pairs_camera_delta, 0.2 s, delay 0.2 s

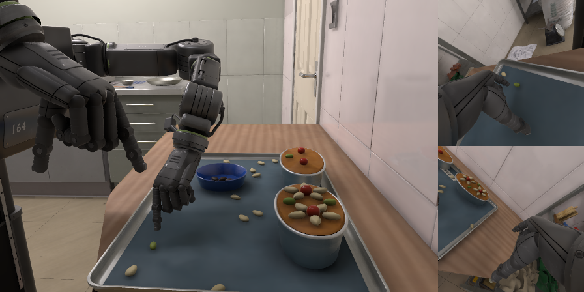R -126 17 339, 3 96 28, 100 -1 -7, 61, tips 12 -11 103, 13 89 104, 5 36 62, -8 33 55, -18 33 50. L -80 119 638, 10 92 39, 54 -38 75, 59, tips 13 9 103, 13 -89 104, 5 -37 62, -8 -33 54, -18 -32 49. Base. Camera 1273, -2 -96 -28

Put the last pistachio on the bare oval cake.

R: position x=+0 y=+0 z=+0 grip=-1 thumb thumb_x=+0 thumb_y=+1 thumb_z=+0 index index_x=+0 index_y=-1 index_z=+0 middle middle_x=+0 middle_y=+0 middle_z=+0 little little_x=+0 little_y=+0 little_z=+0 | L: position x=-3 y=+2 z=-4 rotation rx=-1.1 ry=+2.9 rz=-0.5 grip=-24 thumb thumb_x=+0 thumb_y=-18 thumb_z=-11 index index_x=+0 index_y=+17 index_z=-9 middle middle_x=+0 middle_y=+0 middle_z=+0 ring ring_x=+0 ring_y=-1 ring_z=+2 little little_x=+0 little_y=-1 little_z=+2 | base forward=+0 left=+0 turn_left=+0.0
